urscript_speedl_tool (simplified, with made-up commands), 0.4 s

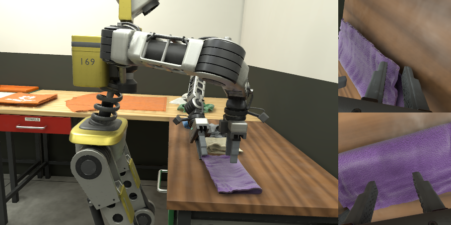R 212 318 816, 0 100 0, 3 0 -100, 53. L 137 359 918, 14 68 -72, -13 73 67, 23. Base. Camera 1184, 1 22 97, 100 -5 0

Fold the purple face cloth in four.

right: speedl(in_tool([0.000, 0.000, 0.000, 0.00, 0.00, 0.00]), a=5)
right: rq_move(133)
left: speedl(in_tool([0.000, 0.008, 0.005, 0.00, 0.01, 0.00]), a=5)
left: rq_move(255)
set_base([0.000, 0.000, 0.000])
